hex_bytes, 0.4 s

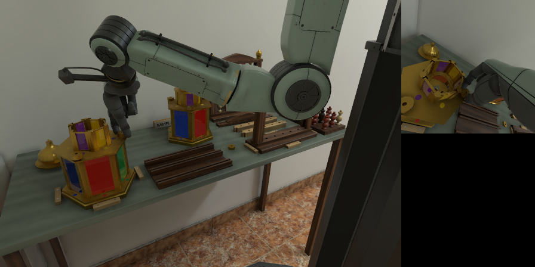R -212 268 586, 0 100 2, -32 -2 95, 0, tips 6 43 149, 33 70 151, 8 54 83, -13 49 74. Base. Camera 423, 0 43 90, 100 1 0

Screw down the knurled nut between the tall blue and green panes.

800800800800800800FFF84B7F17E77B181A7F6800800800800800800800800800
